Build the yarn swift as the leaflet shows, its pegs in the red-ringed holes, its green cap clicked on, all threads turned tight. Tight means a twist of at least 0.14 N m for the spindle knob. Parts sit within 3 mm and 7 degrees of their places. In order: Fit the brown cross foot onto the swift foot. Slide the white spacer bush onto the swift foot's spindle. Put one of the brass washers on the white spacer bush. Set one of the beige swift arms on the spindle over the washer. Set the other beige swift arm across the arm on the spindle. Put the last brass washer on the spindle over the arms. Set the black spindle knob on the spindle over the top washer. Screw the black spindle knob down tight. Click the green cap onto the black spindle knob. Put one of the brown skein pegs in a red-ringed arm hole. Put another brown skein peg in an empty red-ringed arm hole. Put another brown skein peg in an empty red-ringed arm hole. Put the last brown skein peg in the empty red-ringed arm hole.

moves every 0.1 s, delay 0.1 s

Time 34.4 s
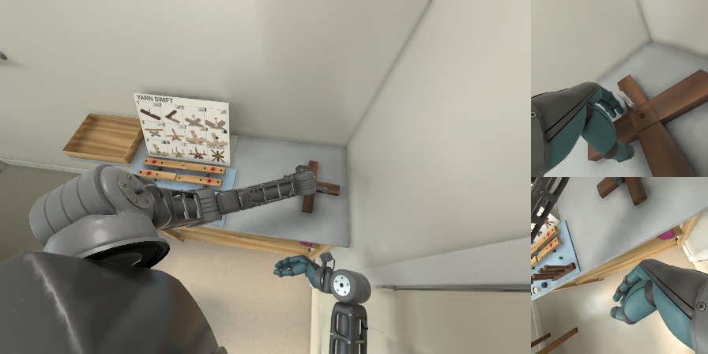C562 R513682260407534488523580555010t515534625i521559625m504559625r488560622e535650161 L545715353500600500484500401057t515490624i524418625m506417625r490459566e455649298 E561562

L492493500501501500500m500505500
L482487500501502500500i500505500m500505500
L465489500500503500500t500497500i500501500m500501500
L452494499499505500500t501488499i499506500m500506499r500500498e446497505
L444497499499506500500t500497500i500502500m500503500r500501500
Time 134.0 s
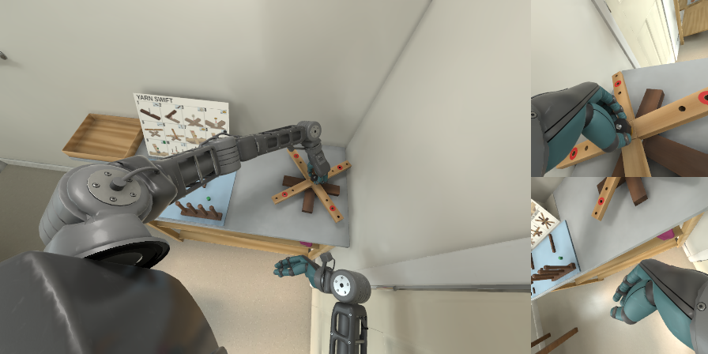C562 R513682260407534488523580555010t515534625i521559625m504559625r488560622e535650161 L556700351501600500440501580026t518474624i524433625m507432625r490457556e473625327 E561562

L500500500500488500500t499512500i500488500m500488500r500501503
L501500499500471500500t498511500i500490500m500488500r500501505
L499501499500458500500t498507500m500495500r500501505
L500500498500452500500t498501500i499499500m500501500r500501505e453519492
L502499497500452499500r500501505e464527477
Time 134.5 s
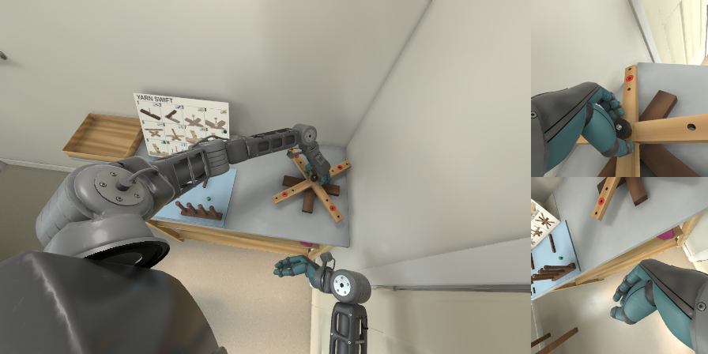C562 R513682260407534488522580555010t515534625i521559625m504559625r488560622e535650161 L556700351499600500411499546049t516485624i524422625m506420625r490458561e456631327 E561562

L502499498500453498500r500501504e475530468
L500500499500453499500
L500499500500453500500
L502499500501453500500e505524460
L503499499501451500500
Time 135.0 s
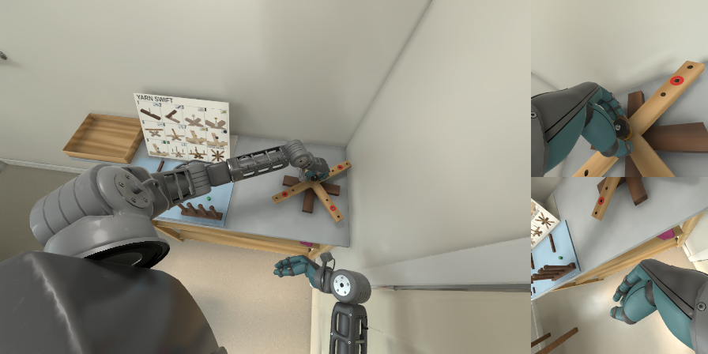C562 R513682260407534488522580555010t515534625i521559625m504559625r488560622e535650161 L556700351500600499408500462047t515484624i524422625m506422625r490460566e449645309 E561562

L502500498500449500500
L501500499500449500500e530509469
L501500500501449501500e530498492
L500500501501449501500e534491506
L500500501500448501500e540484513
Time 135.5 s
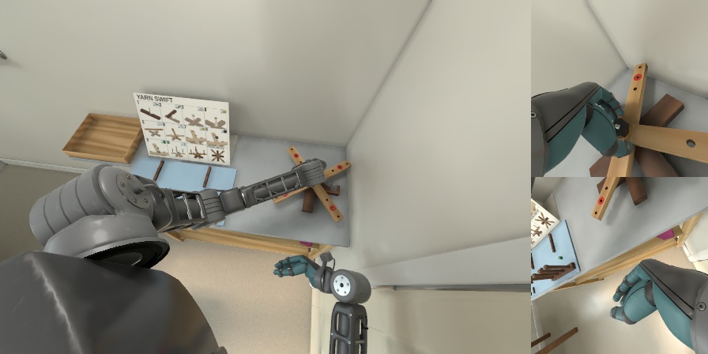C562 R513682260407534488522580555010t515534625i521559625m504559625r488560622e535650161 L556700350501600499475500403047t515484624i524422625m506422625r490460566e464648298 E561562

L500500500500447501500e546479515
L500499502501448501500
L500499502500452501500
L500499498500460501500
L500499499500477501500
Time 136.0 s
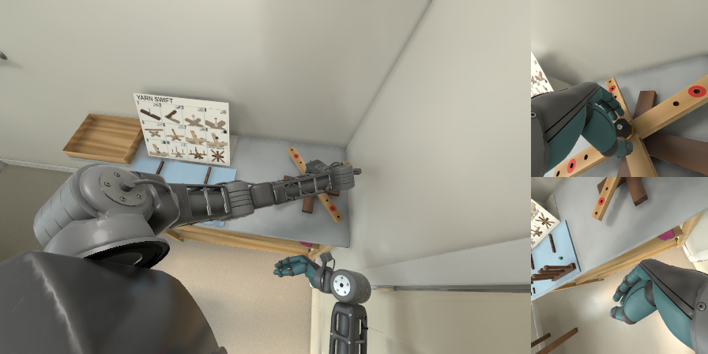C562 R513682260407534488523580555010t515534625i521559625m504559625r488560622e535650161 L556700350501600500561499421047t515484624i524422625m506422625r490460566e488637298 E561562

hold
hold
L500500499500500500500
hold
hold
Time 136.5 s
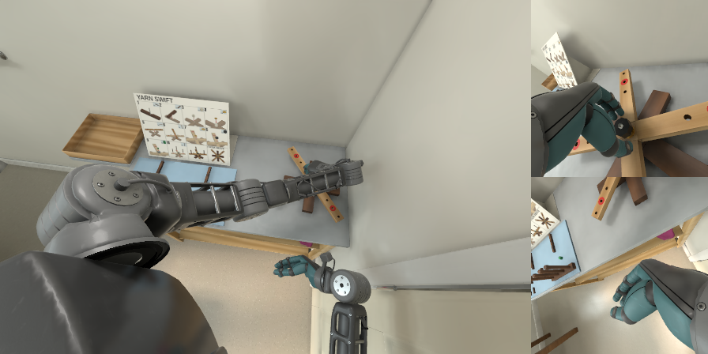C562 R513682260407534488523580555010t515534625i521559625m504559625r488560622e535650161 L556700350501600500571500430047t515484624i524422625m506422625r490460566e490636298 E561562

L499501500t500495500i500504500m500505500
L500502500
Lt500495500i500504500m500505500
L500501500t500496500i500504500m500505500
L500501500t500496500i500504500m500504500
